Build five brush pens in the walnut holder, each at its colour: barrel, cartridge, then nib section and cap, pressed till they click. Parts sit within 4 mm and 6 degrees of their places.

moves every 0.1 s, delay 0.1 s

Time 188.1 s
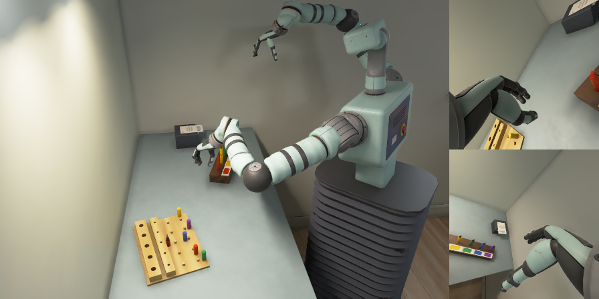C531 R537610621500600500421500562081t513490603i518589604m503590605e622580641 L475697553495600499597504475026t513480605i520442605m506442605e523660478

L485506451500492499500
L485506452500491499500
L485507452500491500500
L485507452500491500500
L485507451500491499500
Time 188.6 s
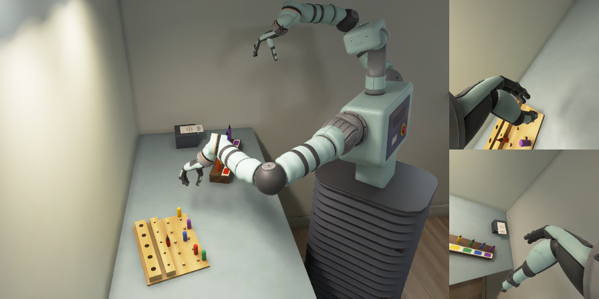C531 R537610621500600500421500562081t513490603i518589604m503590605e622580641 L465702526497600499600503491026t513480605i520442605m506442605e531650464

L485508451500491499500e509487490
L485508452500491500500e508489492
L486509452500491500500
L486510452500492499500
L485511452500492499500
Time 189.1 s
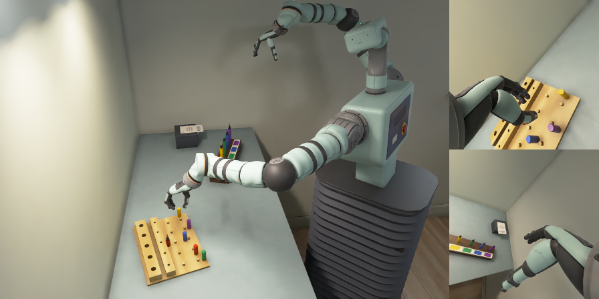C531 R537610621500600500421500562081t513490603i518589604m503590605e622580641 L455707500499600500600501507026t513480605i520442605m506442605e536643457

L486511455500491500500
L490511465500493500500
L494511476499495500500
L498510488
L501508498
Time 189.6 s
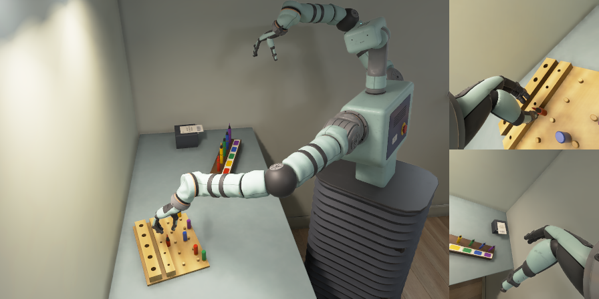C531 R537610621500600500421500562081t513490603i518589604m503590605e622580641 L448715480500600500598500520026t513480605i520442605m506442605e537647457

L501505501
L501502500
L502500500
L502500500
hold
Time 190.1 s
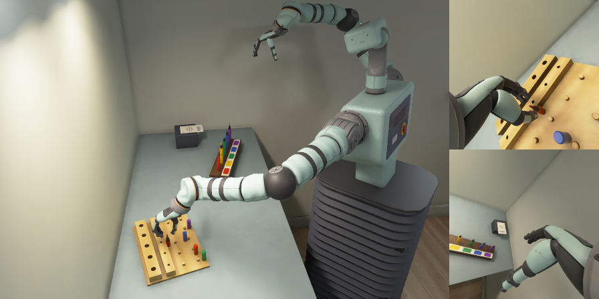C531 R537610621500600500421500562081t513490603i518589604m503590605e622580641 L448717480500600500598500520026t513480605i520442605m506442605e537650457

hold
hold
L501505501t500495500i500504500m500505500
L501513501
L502512500t499495500i500504500m500505500
L502506500t499495500i500504500m500505500
